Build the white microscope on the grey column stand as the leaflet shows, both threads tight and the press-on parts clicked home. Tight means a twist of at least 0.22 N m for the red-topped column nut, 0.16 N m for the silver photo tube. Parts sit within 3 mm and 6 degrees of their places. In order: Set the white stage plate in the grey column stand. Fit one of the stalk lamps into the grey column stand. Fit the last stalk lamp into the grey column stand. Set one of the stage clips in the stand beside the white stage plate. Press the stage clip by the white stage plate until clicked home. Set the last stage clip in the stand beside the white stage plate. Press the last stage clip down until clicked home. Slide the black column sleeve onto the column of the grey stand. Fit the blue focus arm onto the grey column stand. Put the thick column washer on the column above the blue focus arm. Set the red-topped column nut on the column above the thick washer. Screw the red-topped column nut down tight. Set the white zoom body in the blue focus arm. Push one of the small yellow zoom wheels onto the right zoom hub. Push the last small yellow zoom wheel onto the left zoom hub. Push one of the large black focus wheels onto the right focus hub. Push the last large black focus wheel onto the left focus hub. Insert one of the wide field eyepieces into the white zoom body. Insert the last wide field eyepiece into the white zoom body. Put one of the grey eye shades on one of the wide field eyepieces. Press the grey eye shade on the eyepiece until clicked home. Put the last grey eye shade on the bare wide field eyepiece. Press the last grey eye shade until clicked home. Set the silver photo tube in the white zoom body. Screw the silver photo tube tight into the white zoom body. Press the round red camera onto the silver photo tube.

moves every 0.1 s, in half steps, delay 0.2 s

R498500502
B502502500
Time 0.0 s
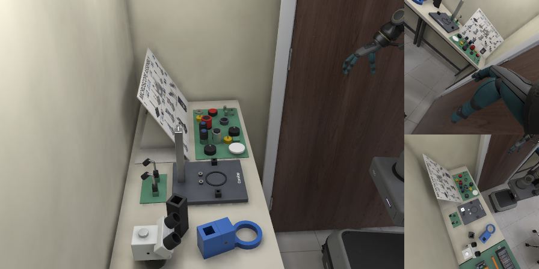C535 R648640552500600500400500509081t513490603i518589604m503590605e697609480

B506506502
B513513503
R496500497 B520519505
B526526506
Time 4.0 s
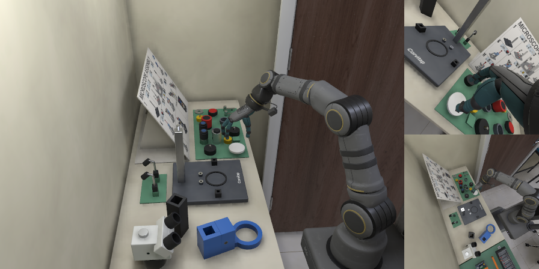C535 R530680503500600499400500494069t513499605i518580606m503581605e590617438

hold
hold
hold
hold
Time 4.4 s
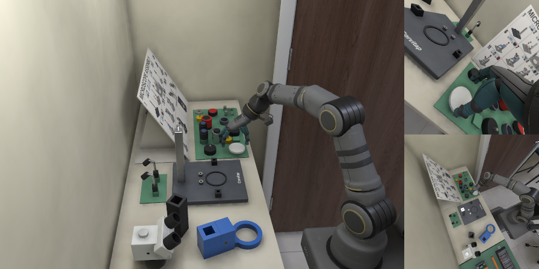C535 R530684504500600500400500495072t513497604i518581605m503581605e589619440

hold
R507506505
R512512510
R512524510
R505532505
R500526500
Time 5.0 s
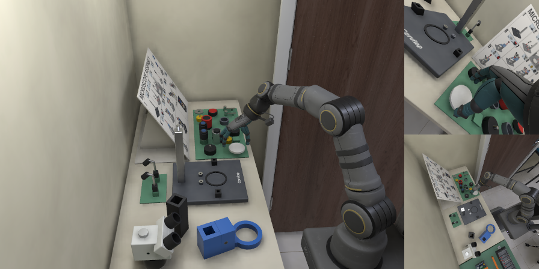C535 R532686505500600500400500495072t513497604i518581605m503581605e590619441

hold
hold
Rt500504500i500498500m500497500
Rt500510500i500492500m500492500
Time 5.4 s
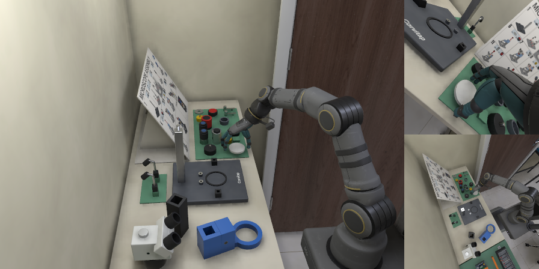C535 R532690505500600500400500495072t513497604i518581605m503581605e589620442

Rt500513500i500489500m500488500
Rt500506500i500489500m500489500
Rt500505500i500496500m500495500
Rt500505500i500499500m500501500
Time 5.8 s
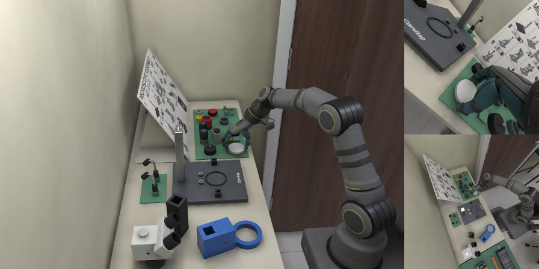C535 R532690505500600500400500495054t513506604i518572605m503572605e589620442

Rt501513500i500497500m500500499
Rt501519498i500492499m500496499
Ri500490499m500494499
Rt501517498i499488499m500492499
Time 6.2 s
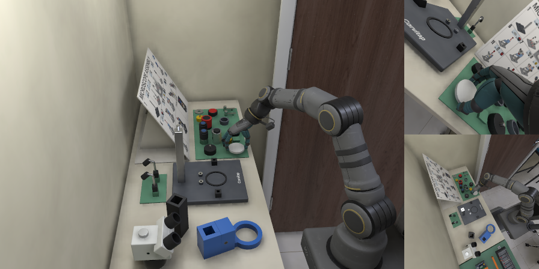C535 R532690505500600500400500495052t513508604i518573605m503573605e589620442

hold
hold
Rt500517498
hold
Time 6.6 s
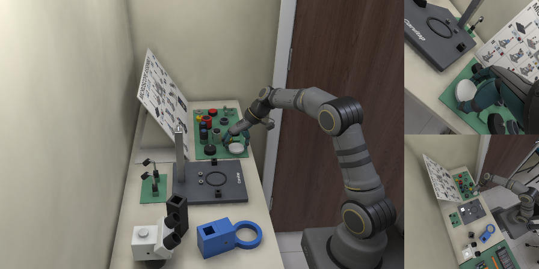C535 R532690505500600500400500495051t513509604i518572605m503572605e589620442

hold
R499474496500496500500
R494446487502488500500
R480422457504472503500
R465420426505456505500
R449432395507446505500
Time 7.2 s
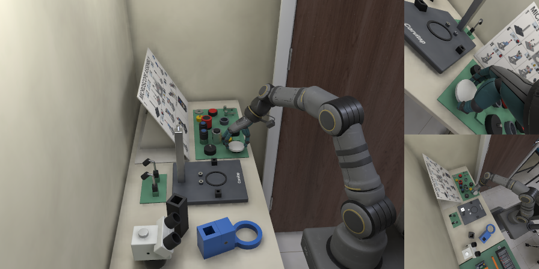C535 R531684504500600501400500491051t513509604i518572605m503572605e590618440

R442450379509442506500
R438474368509438506500
R438494368509438504500
R445522382509440504500
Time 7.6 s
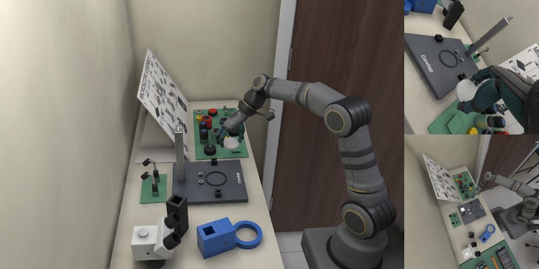C535 R523673486495600505409498459051t513509604i518572605m503572605e591614432

R454544402509448504500
R471560439507462503500
R485560471504478501500
R498542491
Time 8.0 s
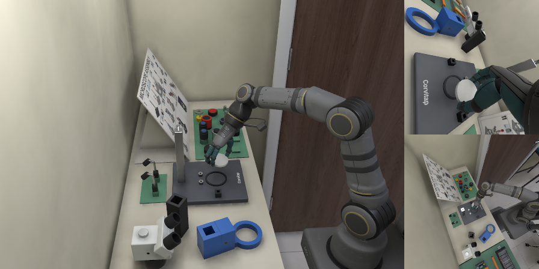C535 R513677466490599509428499430051t513509604i518572605m503572605e589614429

hold
hold
hold
R498506502
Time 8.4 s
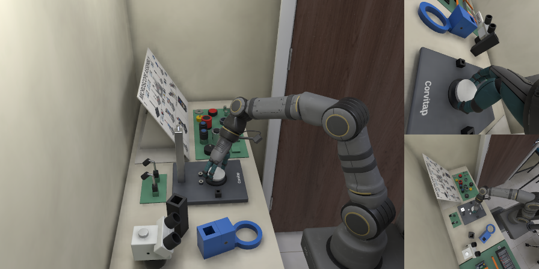C535 R513684463490599509433500426051t513509604i518572605m503572605e588615430

R496510501
R496514501
R498510500
R500508498
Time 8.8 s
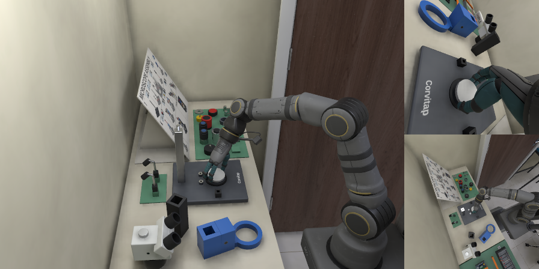C535 R512685464490599509433500426051t513509604i518572605m503572605e587615431

R502504498
R503500496
hold
R502500498
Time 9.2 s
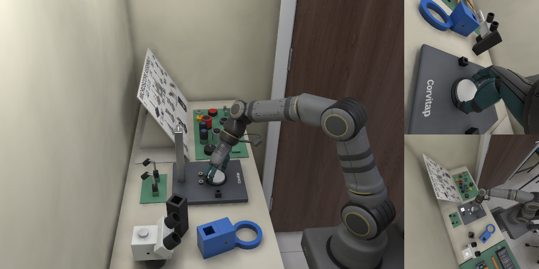C535 R512687463490599509433500426051t513509604i518572605m503572605e587615431

hold
R500500500
hold
hold
hold
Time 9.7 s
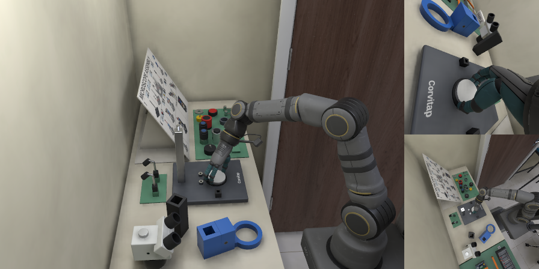C535 R513686463490599509433500426051t513509604i518572605m503572605e587615430

Rt500513499i500491500m501494500
R500498500t500504500i500497500m500498500
Rt500499500i500501500m500501500
R500494500t500499500i500502500
R502476498t500499500i500502500m500502500
R505458497t500498500i500502500m500503500
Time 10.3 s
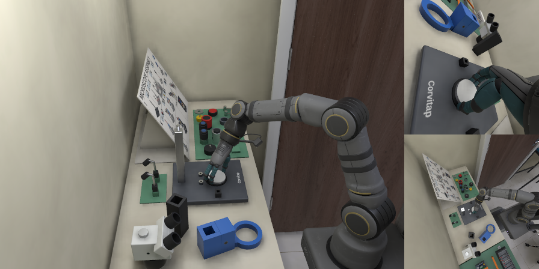C535 R513686463490599509433500426054t513507604i518573605m503573605e588615430

R503462496t500493500i500505500m500506500
R501478496t500491500i500507500m500508500
Rm500505500
R500498500
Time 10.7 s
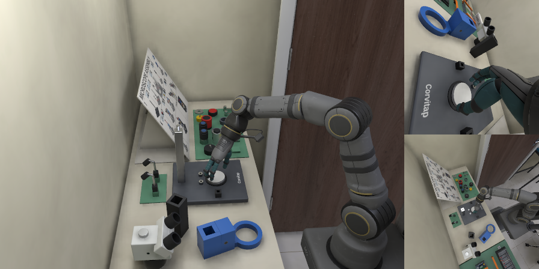C535 R513681463489599509433500426063t513503605i518578605m503578605e589614429

hold
hold
R500490500e504490503
R500474500e504472503
R500456500e502456502
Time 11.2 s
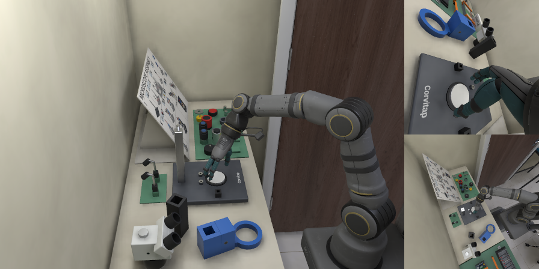C535 R513680462490599509433500426072t512497604i518582605m503582605e589613429

R498448500e500448500
R498452500e500452500
R498468500e500466500
hold
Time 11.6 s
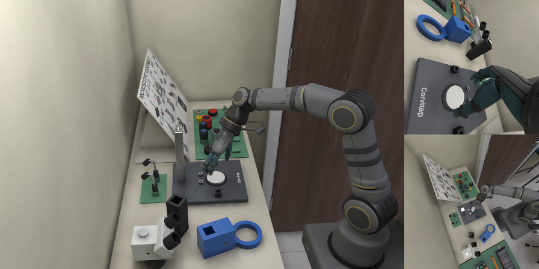C535 R514673462490599509433500426072t512497604i518582605m503582605e589605429

hold
hold
hold
hold
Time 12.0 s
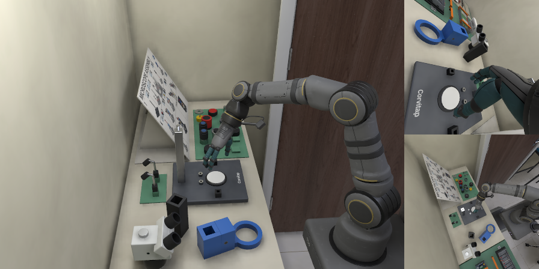C535 R513670462490599509433500426072t512497604i518582605m503582605e589603429

B501497500
B502489500
B504476500
R499500506 B506463500
B507452500
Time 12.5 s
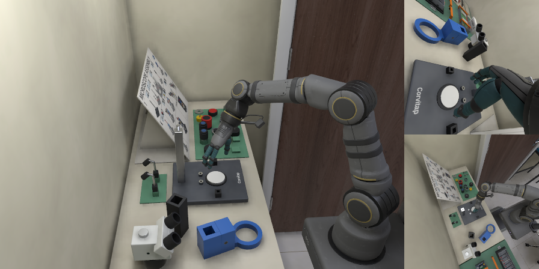C535 R512670466490599510433500426072t512497604i518582605m503582605e588603433

B509444500
B510437500
B511434500
B510434500
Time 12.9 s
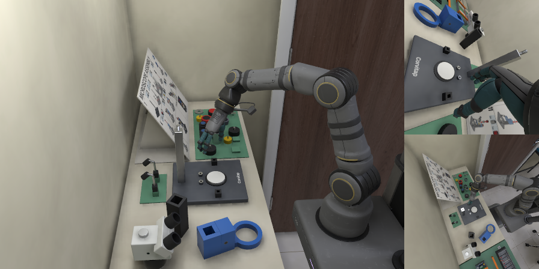C535 R508670489490599509433500426072t512497604i518582605m503582605e584603455

B510437500
B509442500
B508449500
B506459500
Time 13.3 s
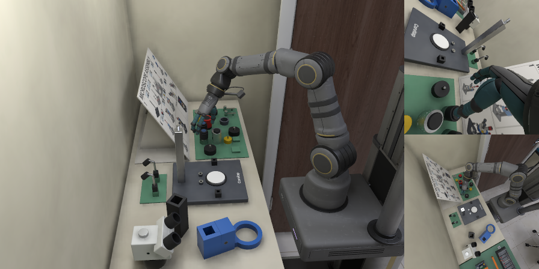C535 R502670515490599509433500426072t512497604i518582605m503582605e578603481

B505472500
B503485500
hold
hold
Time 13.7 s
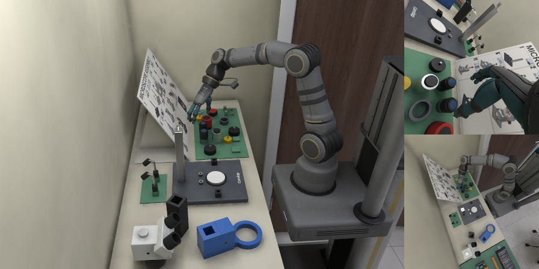C535 R499670528490599509433500426072t512497604i518582605m503582605e575603494

hold
hold
hold
Rm500499500
Rt500498500i498502500m500486497
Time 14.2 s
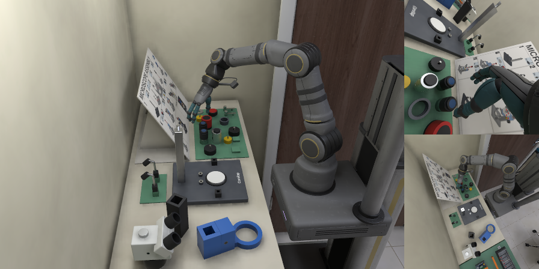C535 R499670528490599509433500426072t512497604i518582605m503581605e575603494

Rt500495500i496505500m501464483
Rt500494499i495506499m502460468
Rt501495499i497505499m502471465
Rt500497499m501488476
hold
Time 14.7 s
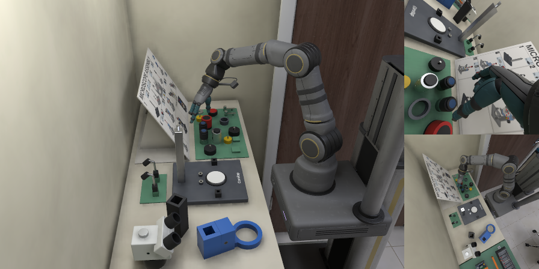C535 R500670527490599509433500426060t513491604i513588604m505540576e575603494

Rt500499500m500499494
Rm500500496
hold
R498498498t500502501i499497501
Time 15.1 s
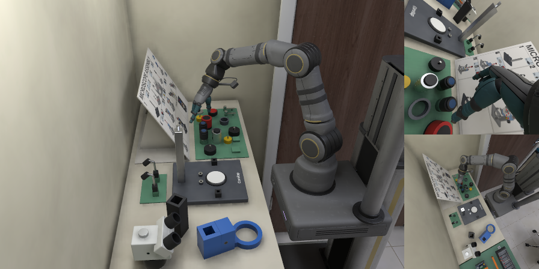C535 R500670527490599509433500426061t513489603i513588604m505537564e575603494

R493492484500498500500t500507501i500492501
R484484466500494500500t500511501i500488501
R472470442500490502500t500512501i500488500
R464458424500486502500i500489500
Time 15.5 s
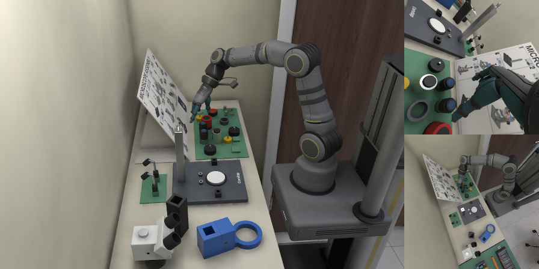C535 R499669525490599509434500425052t513494604i513580606m505537563e576603493

R458450411500482502500t500506499i500489500
R457448406500480502500t500504498i500489500
R455448404500478502500t500508499i500496500
R456450402499476504500t500510500i500496500
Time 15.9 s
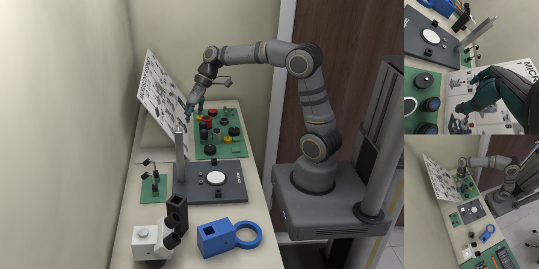C535 R491659508487599508443499418032t513506605i513564606m505537563e575602489

R454454400499474504500t499500500
R454458400499474504500t500504500i500491499m500500499
R454462398499474504500i500499500
R452466397501472504500t500505500
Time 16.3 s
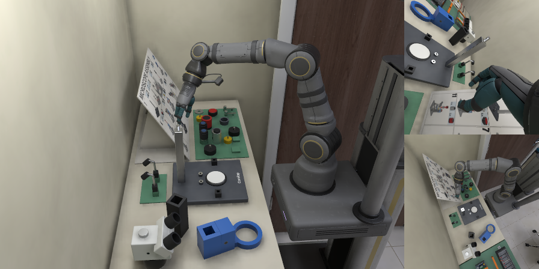C535 R484652493485599506454498411026t513510605i513561605m505537562e573602486

R451474395501470506500t500505500
R451482395501468506500t500505499i500495499
R451494393501466506500t500502500i499500500m500500501
R451506395503466507500i500501500
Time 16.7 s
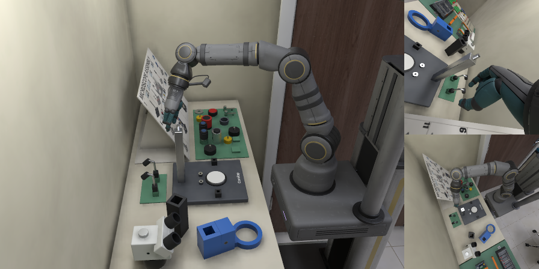C535 R475647474481598504471498404020t513516604i513561605m505537562e566605486

R450526401502466509500
R451546413502466509500i500501500
R460564433503470507500
R468576455501476506500
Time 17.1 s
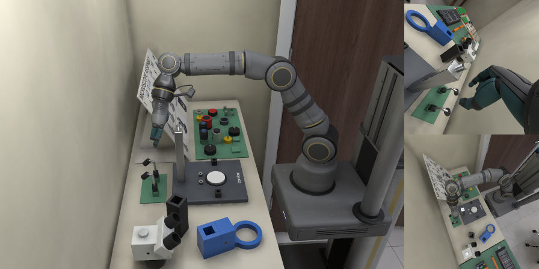C535 R466652454476597500495499400020t513517605i513561605m505537563e554611484

R478570477501484504500
R485556491
R492534499
hold
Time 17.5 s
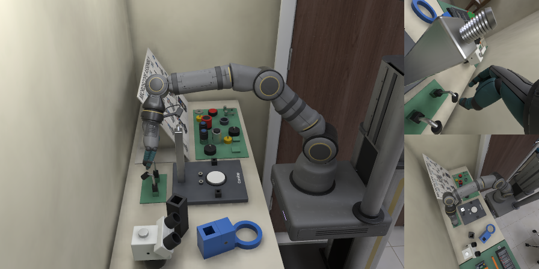C535 R462663450474597499504500400020t513517605i513561605m505537563e548617483

hold
hold
hold
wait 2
R500498502
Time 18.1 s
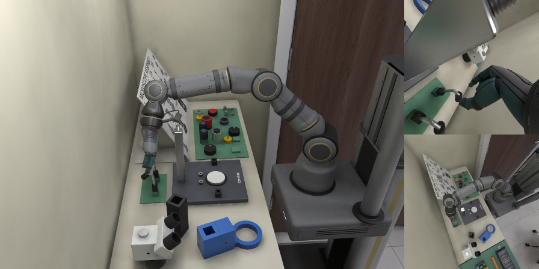C535 R461665450474597499504500400020t513517605i513561605m505537563e547617483

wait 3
R495514503501498496500
R491530506499498494500
R487542506
R489542502
R494528501
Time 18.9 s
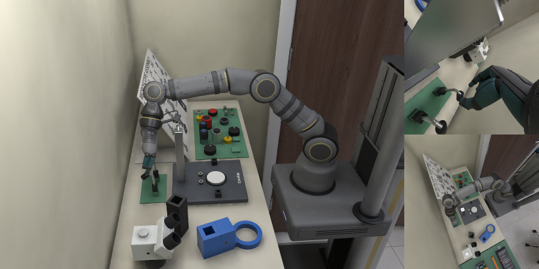C535 R460668451477597499505500400020t513517605i513561605m505537563e545620483

hold
hold
Rt500503500i500497500
Rt500505500i500495500
